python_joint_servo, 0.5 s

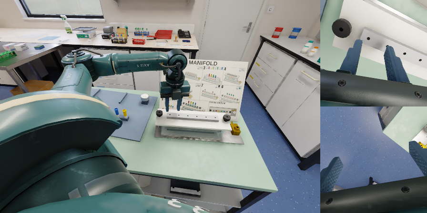R joints 151 26 -119 87 -38 97 -129, 397 -127 442, 0 0 -100, 0 100 0, 110. L joints 84 70 -83 109 -92 92 92, 420 344 140, 0 0 -100, 80 -60 0, 38. Torso joints 475. Base. Head 47 40. Camera 87 62 512, 52 56 -64, 74 -68 0
right.servo_j([2.629, 0.445, -2.080, 1.518, -0.662, 1.701, -2.259])
right.gripper.move(0.110)
left.servo_j([1.461, 1.229, -1.446, 1.902, -1.601, 1.600, 1.600])
left.gripper.move(0.038)
torso.move(0.475)
base.move(0.000, 0.000, 0.000)
head.move(0.827, 0.699)

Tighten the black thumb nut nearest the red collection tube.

left.servo_j([1.404, 1.398, -1.415, 1.977, -1.598, 1.572, 2.374])
head.move(0.825, 0.699)
